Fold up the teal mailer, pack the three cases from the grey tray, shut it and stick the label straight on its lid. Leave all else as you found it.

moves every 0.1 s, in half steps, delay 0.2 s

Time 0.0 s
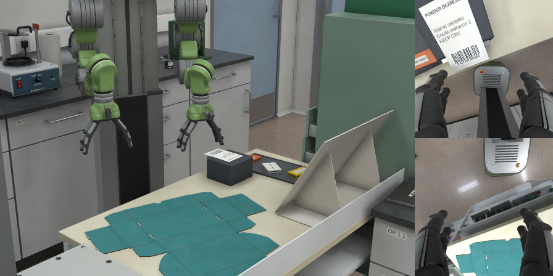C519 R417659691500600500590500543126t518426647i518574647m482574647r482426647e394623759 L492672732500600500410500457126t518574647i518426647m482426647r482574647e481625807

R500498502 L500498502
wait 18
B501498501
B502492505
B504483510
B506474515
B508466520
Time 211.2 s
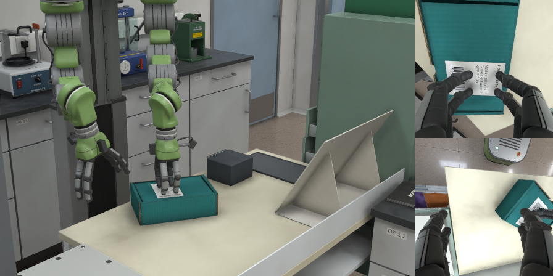C519 R427659616520597511558479579126t518426647i518574647m482574646r482426647e394618682 L468673644501600496529496404040t518528647i518472646m482472647r482528647e460613724

L496520514
L498516504
L500508502
L500498502
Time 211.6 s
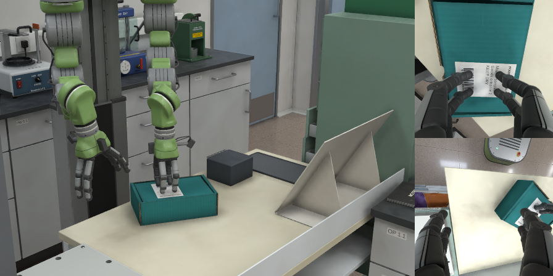C519 R427659617520597510558480579126t518426647i518574647m482574646r482426647e394618682 L467675648501600495529495404040t518528647i518472646m482472646r482528647e459616727

L498486506
L494484520
L492492532
L494510528
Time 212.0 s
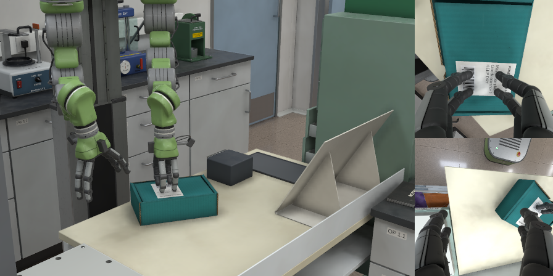C519 R427659616520597511558479579126t518426647i518574647m482574646r482426647e394618682 L467673649501600496528496404040t518528647i518472646m482472647r482528647e459617729

L498520514
L500518504
hold
hold
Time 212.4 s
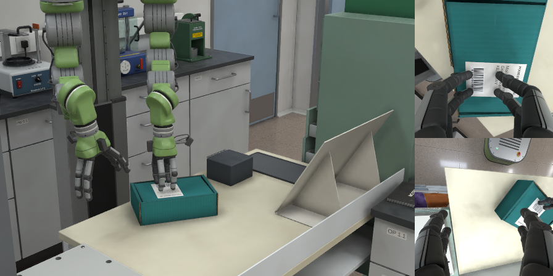C519 R427659617520597510558480579126t518426647i518574647m482574646r482426647e394618682 L466675652501600495529495404040t518528647i518472646m482472646r482528647e459619732

hold
Li500501501r500501500
Li500502501
L500508504t500503500i500499501m500498501r500504500
L500492504t500508500i500492501m500491501r500511500
L500474502t500514499i500484500m500483500r500518499
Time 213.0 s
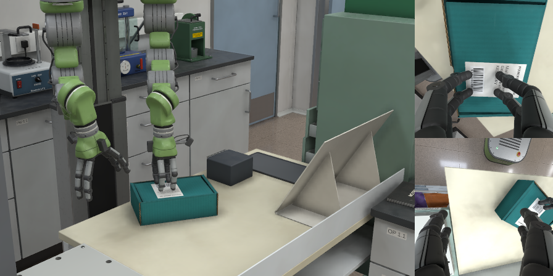C519 R427659617520597510558479579126t518426647i518574647m482574646r482426647e394618682 L466675652501600496529496404041t518528647i518472646m482472646r482528647e459619731

L502446502t500517500i500480500m500480500r500519500
L506432508t500518500i500481499m500481499r500518500
L532440528498490504500t500513500r500512500
L561454547498482508500i500493500
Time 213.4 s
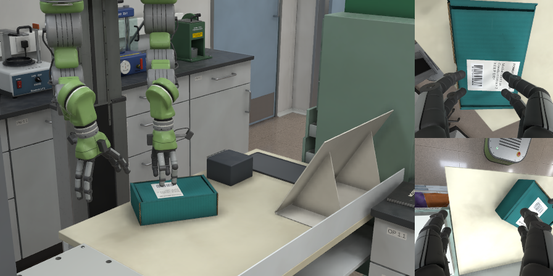C519 R427659616520597510558479579126t518426647i518574647m482574646r482426647e394618682 L467666652501600496529496404077t518547647i518453647m482452647r482548647e459616731

L575464557498478510500t500503500i500497500
L579466559498476510500m500499500
L579466559498476510500
L577464557498476510500
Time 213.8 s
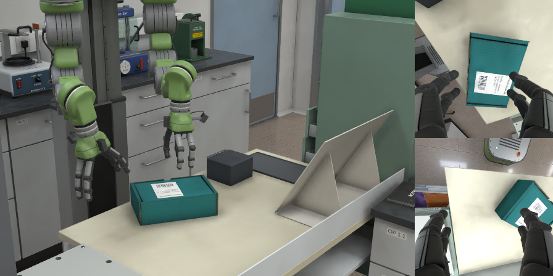C519 R427659616520597510558479579126t518426647i518574647m482574646r482426647e394618682 L481657663496600493543496410092t518554647i518446647m482446646r482554646e466617740

R498498502 L575464557498478510500
L571466555498480510500
L544480535500486506500
L516494514
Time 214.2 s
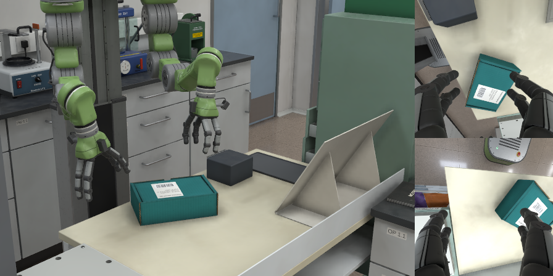C519 R427659616521597510558479579126t518426647i518574647m482574646r482426647e393618682 L496650675489599489558497418092t518554647i518446647m482446646r482554646e473615748

hold
hold
hold
L500498504
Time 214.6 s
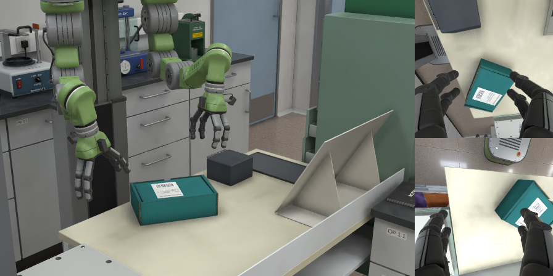C519 R427659616520597510558479579126t518426647i518574647m482574646r482426647e393618682 L499649676489599489560498420092t518554647i518446647m482446646r482554646e474614748

hold
hold
hold
hold
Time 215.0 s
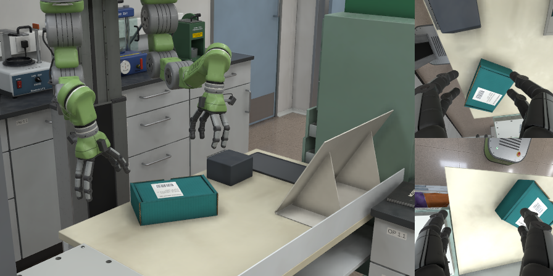C519 R427659616520597510558479579126t518426647i518574647m482574646r482426647e393618682 L499649676489599489560498420092t518554647i518446647m482446646r482554646e474614748

hold
hold
hold
hold
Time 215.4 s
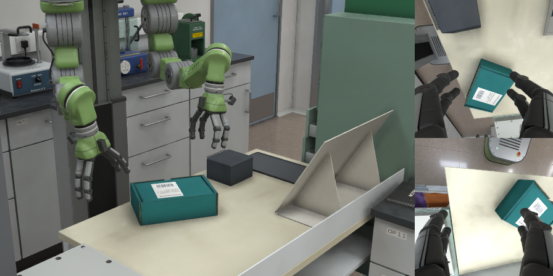C519 R427659616520597510558479579126t518426647i518574647m482574646r482426647e393618682 L499649676489599490560498420092t518554647i518446647m482446646r482554646e474614748

hold
hold
hold
hold
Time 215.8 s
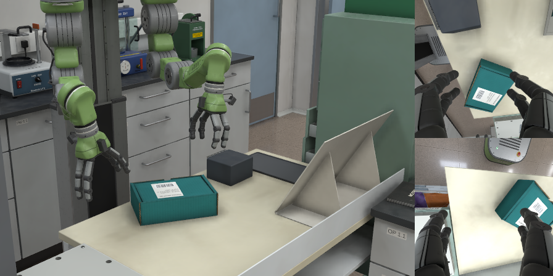C519 R427659616520597510558479579126t518426647i518574647m482574646r482426647e393618682 L499649676489599489560498420092t518554647i518446647m482446646r482554646e474614748

done
